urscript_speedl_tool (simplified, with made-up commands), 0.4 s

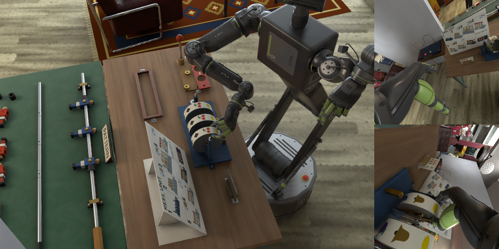R 51 1410 1111, -86 47 -18, 19 -3 -98, 32, tips 14 23 124, 24 70 125, 6 71 126, -10 43 56, -22 42 51. L 442 1085 925, 0 100 0, 80 0 61, 96, tips 15 12 123, 24 -105 124, 6 -106 125, -10 -40 67, -21 -39 59. Base. Camera 2392, -3 77 63, 100 4 0

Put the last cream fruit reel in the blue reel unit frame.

right: speedl(in_tool([0.000, 0.000, 0.000, 0.00, 0.00, 0.00]), a=5)
right: rq_move(117)
right: set_thumb([-0.001, -0.054, 0.007])
right: set_index([0.002, 0.042, 0.004])
right: set_middle([0.001, 0.041, 0.003])
right: set_ring([0.000, -0.006, 0.007])
right: set_little([-0.001, -0.004, 0.006])
left: speedl(in_tool([0.000, 0.000, 0.000, 0.00, 0.00, 0.00]), a=5)
left: rq_move(0)
left: set_thumb([0.000, 0.000, 0.000])
left: set_index([0.000, 0.000, 0.000])
left: set_middle([0.000, 0.000, 0.000])
left: set_ring([0.000, 0.000, 0.000])
left: set_little([0.000, 0.000, 0.000])
set_base([0.000, 0.000, 0.000])
